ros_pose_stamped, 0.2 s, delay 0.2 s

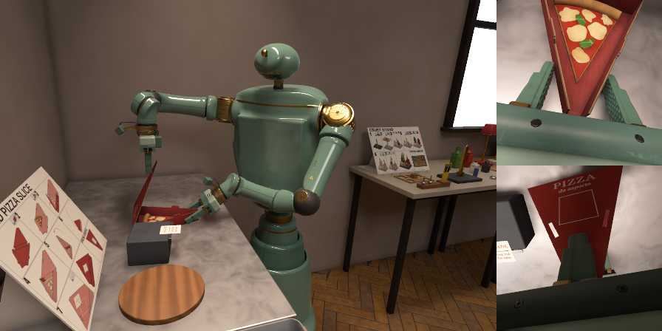R 483 -272 204, 1 0 -100, -65 -76 0, 0. L 386 -192 17, 66 -56 -51, -65 -76 0, 60. Base. Camera 1150 513 506, -83 -49 -27, -52 86 3
right_pose: {position: {x: 0.4829, y: -0.2719, z: 0.2044}, orientation: {x: -0.939, y: 0.345, z: -0.005, w: 0.001}}
right_gripper: {position: 0.0000}
left_pose: {position: {x: 0.3856, y: -0.1915, z: 0.0172}, orientation: {x: 0.816, y: -0.300, z: 0.465, w: 0.171}}
left_gripper: {position: 0.0598}
base: {forward: 0.0000, left: 0.0000, turn_left: 0.000}

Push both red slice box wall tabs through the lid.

right_pose: {position: {x: 0.4683, y: -0.2601, z: 0.1331}, orientation: {x: -0.939, y: 0.345, z: -0.001, w: 0.002}}
left_pose: {position: {x: 0.3861, y: -0.1918, z: 0.0167}, orientation: {x: 0.815, y: -0.300, z: 0.465, w: 0.171}}
left_gripper: {position: 0.0590}
base: {forward: -0.0001, left: -0.0001, turn_left: 0.000}
